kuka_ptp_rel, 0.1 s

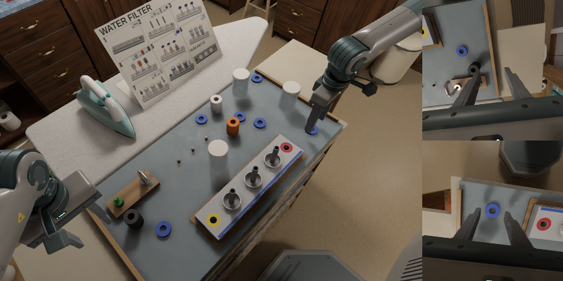R joints 102 59 -117 131 -96 73 -109, 450 -298 58, 0 1 -100, 1 100 1, 57. L joints 110 56 -111 100 -80 85 -138, 600 375 177, 0 0 -100, 0 100 0, 58. Torso joints 746. Base. Camera 304 285 738, 41 -37 -83, -70 -71 -3

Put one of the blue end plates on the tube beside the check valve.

R: PTP_REL {A1 -0.03, A2 0.05, A3 -0.01, A4 0.03, A5 -0.06, A6 -0.01, A7 0.00}
